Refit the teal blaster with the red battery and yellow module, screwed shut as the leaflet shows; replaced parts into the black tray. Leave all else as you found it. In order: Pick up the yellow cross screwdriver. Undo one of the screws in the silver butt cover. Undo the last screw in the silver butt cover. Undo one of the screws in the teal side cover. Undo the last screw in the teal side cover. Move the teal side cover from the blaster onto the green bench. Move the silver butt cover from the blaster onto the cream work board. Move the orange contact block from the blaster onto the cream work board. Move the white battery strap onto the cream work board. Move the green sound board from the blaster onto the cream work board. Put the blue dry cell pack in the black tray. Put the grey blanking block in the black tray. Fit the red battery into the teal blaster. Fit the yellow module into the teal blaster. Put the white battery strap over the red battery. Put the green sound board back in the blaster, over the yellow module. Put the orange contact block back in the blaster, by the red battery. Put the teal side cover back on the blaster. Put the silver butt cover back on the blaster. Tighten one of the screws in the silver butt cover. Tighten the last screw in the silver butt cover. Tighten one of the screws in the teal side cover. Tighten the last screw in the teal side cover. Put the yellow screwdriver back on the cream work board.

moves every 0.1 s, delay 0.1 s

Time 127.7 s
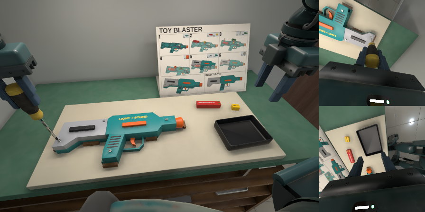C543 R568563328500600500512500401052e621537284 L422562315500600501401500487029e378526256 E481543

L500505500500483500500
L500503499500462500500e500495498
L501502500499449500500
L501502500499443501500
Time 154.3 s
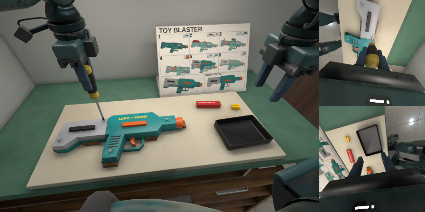C543 R568563328500600500512500401052e621537285 L451563336500600501491499600029e405511276 E481543

L501499500
L500496501500504500500
L500495501500525500500e500500500
L500497500500547500500e499504502
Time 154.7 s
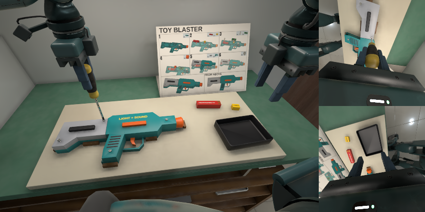C543 R568563328500600500512500401052e621537284 L451562336500600501506499600029e405510276 E481543

L500500500500557500500
L500500500500559500500
L499500501500560500500e498507502
L499500500500560500500
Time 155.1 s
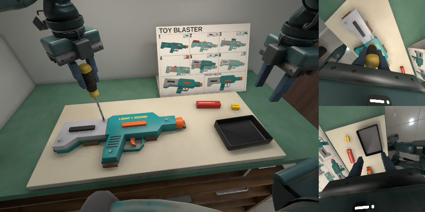C543 R568563328500600500512500401052e621537284 L451562336501600501579499562029e404514277 E481543

L500500500500560500500
L500500500500559501500e500507502
L501500501501560501500
L501500500500560500500
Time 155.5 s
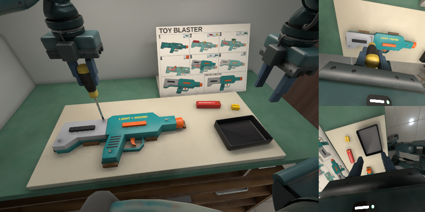C543 R568563328500600500512500401052e621537284 L451562336501600500598499479029e403517278 E481543

L500500500500560500500e500505502
L500500500500560500500
L500500500500560500500
L501500500500560500500e501504501
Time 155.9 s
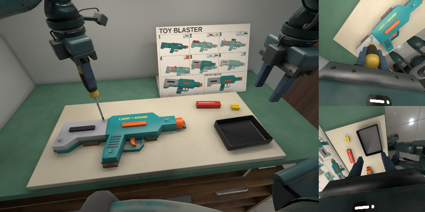C543 R568563328500600500512500401052e621537284 L451562336501600499546498411029e404521279 E481543

L501500500501560500500
L501499499501560500500
L500500499500560500500e501503502
L500500500500560501500
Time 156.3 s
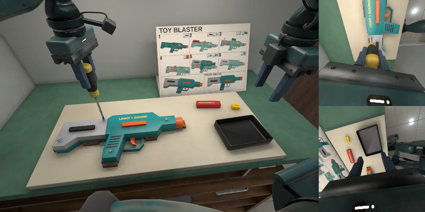C543 R568563328500600500512500401052e621537284 L451562336500600499462499407029e404522280 E481543

L500500500501560500500
L500500500500561500500
L499500500500560500500e500503501
L501500500500557500500
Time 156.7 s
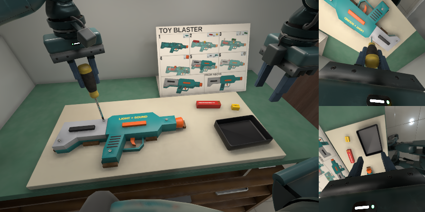C543 R568563328500600500512500401052e621537284 L451562336500600499405499470029e404524280 E481543

L500503499500536500500
L500506500500511500500
L500505500500483500500
L501503500500462500500e500497499
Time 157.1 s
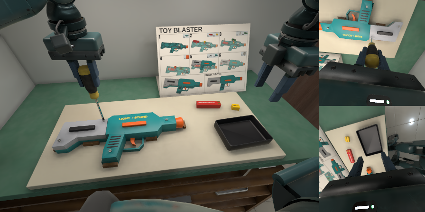C543 R568563328500600500512500401052e621537285 L451563336499600500400499491029e404525280 E481543

L500503500500448500500
L500503501500441499500
L500502501500438499500e499497499
L500502501500438500500
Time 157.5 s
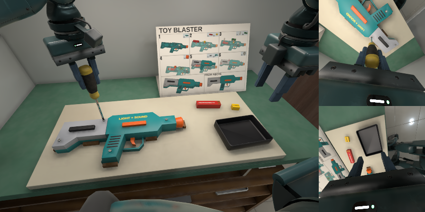C543 R568563328500600500512500401052e621537285 L451563336500600499437499422029e404524280 E481543

L500502501500437500500e499495498
L500502501500438500500
L499502501500437500500e499495498
L499502500500438500500
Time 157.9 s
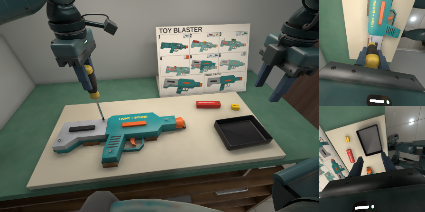C543 R568563328500600500512500401052e621537284 L451563336500600499522499402029e404522279 E481543

L499502500500438500500e498493496
L499502500500438500500
L499502500500438500500
L499502500500438500500e499495498
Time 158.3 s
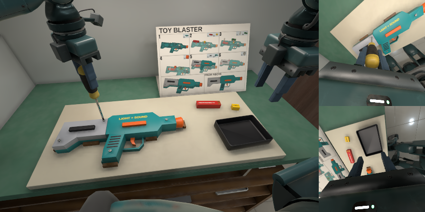C543 R568563328500600500512500401052e621537285 L451563336501600500589499455029e403519278 E481543

L499502500500438500500
L500502500500437500500e500492497
L500502500500437499500
L500502500500438499500e501491497
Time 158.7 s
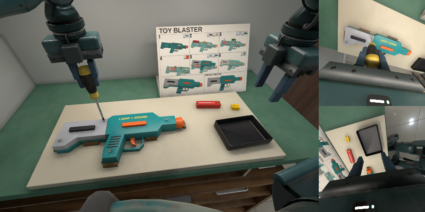C543 R568563328500600500512500401052e621537285 L451563336501600501591499542029e403516277 E481543

L500502500500438499500
L500502500499438500500
L500502500499438500500e503492498
L500502500500443499500
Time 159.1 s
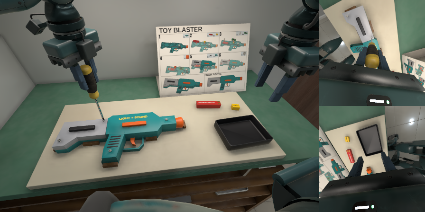C543 R568563328500600500512500401052e621537285 L451563336500600501524499597029e404512276 E481543

L500502500500463499500
L501502500500485500500
hold
hold
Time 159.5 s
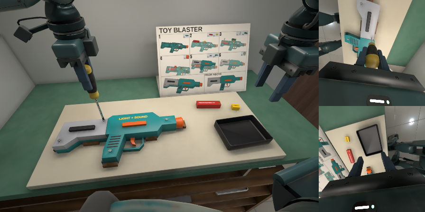C543 R568563328500600500512500401052e621537285 L451563336499600501491499600029e405511276 E481543

L500498500
L500495500500504499500
L500495500500524499500
L500498500500546500500e499503501
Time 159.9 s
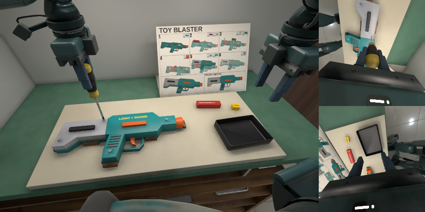C543 R568563328500600500512500401052e621537284 L451562336500600501497499600029e405511276 E481543

L500500501500557500500
L500499501500559500500
L500500500500560500500
L500500500500561500500e499507502
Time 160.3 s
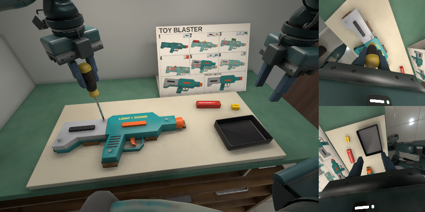C543 R568563328500600500512500401052e621537284 L451561336501600500579499562029e404515277 E481543

L500500500500560501500
L500500500501560500500
L500500500500560500500e500505502
L500500500500560500500
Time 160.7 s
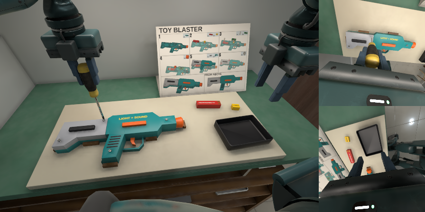C543 R568563328500600500512500401052e621537284 L451562336501600500600499491029e403517278 E481543

L501499501500560500500
L501500501500560500500e501506502
L500501500501560500500
L500500499501561500500
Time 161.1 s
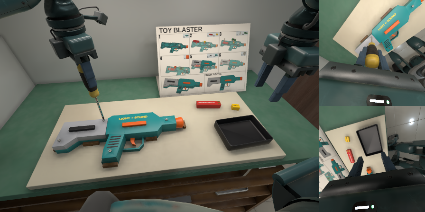C543 R568563328500600500512500401052e621537284 L452562336501600499547499412029e404520279 E481543

L500500499500560501500e501505502
L501500500500561501500
L501500500500560500500e501502501
L500500500500560500500
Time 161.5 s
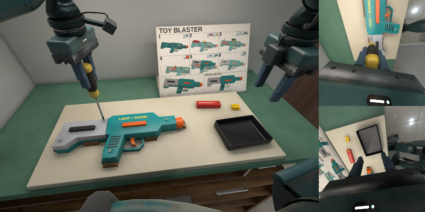C543 R568563328500600500512500401052e621537284 L452562336500600499462499407029e404523280 E481543

L500500500500560500500
L500500500500561500500e500504501
L500500500500561500500
L500500499501556500500
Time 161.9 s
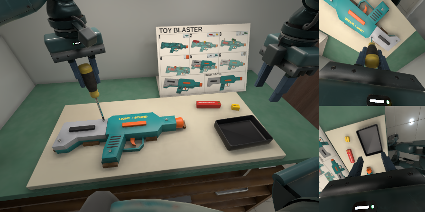C543 R568563328500600500512500401052e621537284 L452562336499600499404499471029e404524280 E481543

L500503499500535500500
L500505500500511500500
L500505500500483500500e499498499
L501503500500462499500e499495498
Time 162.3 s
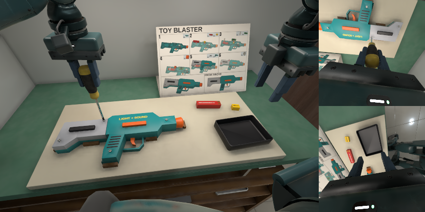C543 R568563328500600500512500401052e621537284 L452563336499600500400499497029e404526281 E481543

L500502501500449499500
L501502501500443499500
L501502501500440499500
L500502501500440500500e499496498
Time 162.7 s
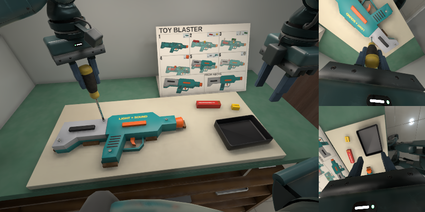C543 R568563328500600500512500401052e621537285 L451563336500600499436499423029e404524280 E481543

L500502501500439499500
L500502501500439499500
L500502500500440500500e499496498
L500502500500439500500
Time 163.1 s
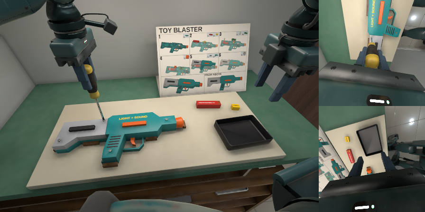C543 R568563328500600500512500401052e621537285 L452563336500600499518499402029e404522280 E481543

L500502500500439500500e499494498
L499502500500439499500
L499502500500439499500
L500502500500440499500e500495499
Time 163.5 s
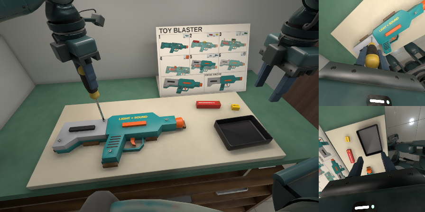C543 R568563328500600500512500401052e621537285 L451563336501600500587499451029e403520279 E481543

L500502500499440500500
L500502500499440500500e501492498
L500502500500440499500
L500502500500440499500
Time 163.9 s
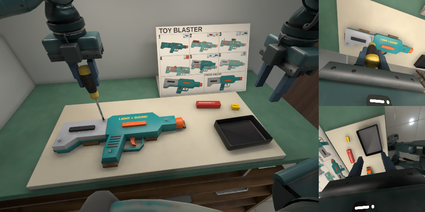C543 R568563328500600500512500401052e621537284 L451563336501600501594499535029e403517278 E481543

L500502500500440499500e501492497
L501502500499442499500
L501502500500450500500
L501502500500461500500
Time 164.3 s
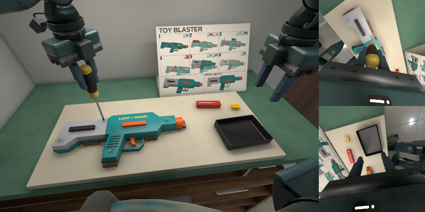C543 R568563328500600500512500401052e621537285 L451563336500600501538499592029e404514277 E481543

L500502500500474499500
L500502500500484499500
L500502500500492499500
hold
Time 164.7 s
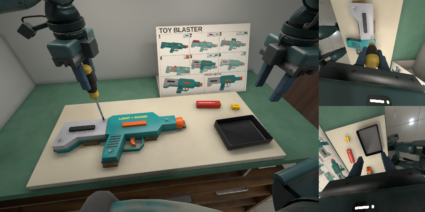C543 R568563328500600500512500401052e621537285 L451563336500600501512499599029e404513277 E481543

hold
L500498500e501496499
L501495500
L501489500
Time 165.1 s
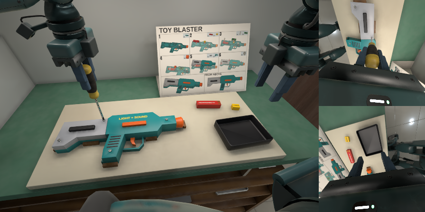C543 R568563328500600500512500401052e621537284 L451562336500600501512499599029e404512276 E481543

L501486500500501500500
L500487499499507500500
L501490497499515500500
L502493494500528500500
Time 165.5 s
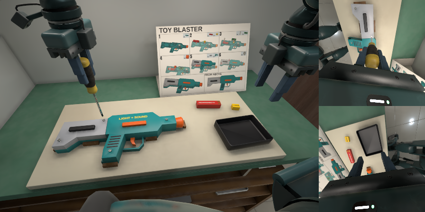C543 R568562328500600500512500401052e621537285 L452557335500600500522500598029e405511276 E481543

L503494491500541500500e496500498
L504495489500550500500e495501498
L504496488500554500500e495504499
L504498488500556500500e495505499
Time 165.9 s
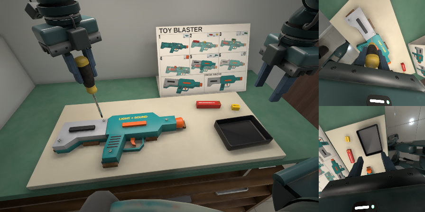C543 R568563328500600500512500401052e621537284 L453555331501600500572499569029e403511275 E481543

L504499489500555500500
L504499488500555500500
L504499488500556501500
L505499488500557501500e496506500
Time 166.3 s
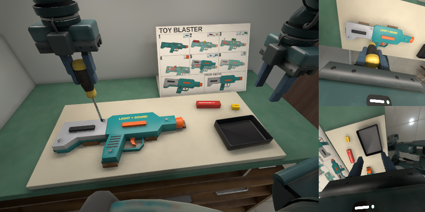C543 R568563328500600500512500401052e621537284 L455554326500600500599500485029e401515275 E481543

L505500488500556500500e496504499
L505500488500556500500
L504500488500556500500
L504500488500557500500e497498497
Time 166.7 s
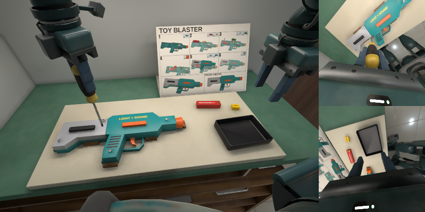C543 R568563328500600500512500401052e621537284 L457554321500600500565500424029e399517275 E481543

L504500489500556500500e497495496
L504499488500555500500e497501498
L505500488500557500500e497501498
L504500489500556500500e497498497
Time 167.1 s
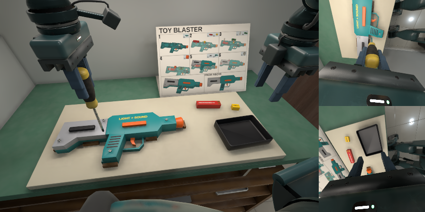C543 R568563328500600500512500401052e621537284 L458554316500600500478500402029e398517274 E481543

L505500488500556500500e497500498
L504501488500556500500e497503499
L504501489500556500500e497498497
L504502488500556500500e497500498
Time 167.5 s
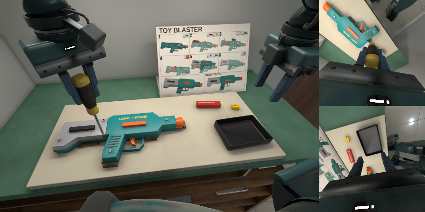C543 R568563328500600500512500401052e621537284 L460555311500600500419500441029e397517273 E481543

L505502488500555500500e497506500
L504504489500553500500e498502499
L504505491500547500500e497498497
L503506493500535499500e498501499
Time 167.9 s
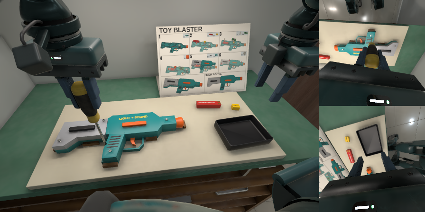C543 R568563328500600500512500401052e621537284 L462556307500600500401500515029e396518273 E481543

L502507495500522499500
L500507498500510500500
L500505499500503500500
L500502500
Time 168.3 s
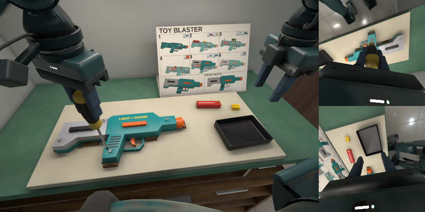C543 R568563328500600500512500401052e621537284 L462559305501600500409501542029e395519273 E481543

hold
hold
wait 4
L500503502
L501505504
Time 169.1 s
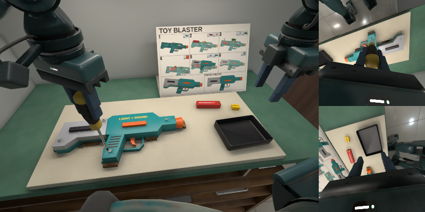C543 R568563328500600500512500401052e621537284 L462560305501600500409501542029e395520273 E481543

L501507505
L501507504
L501509502
L500509501500499500500
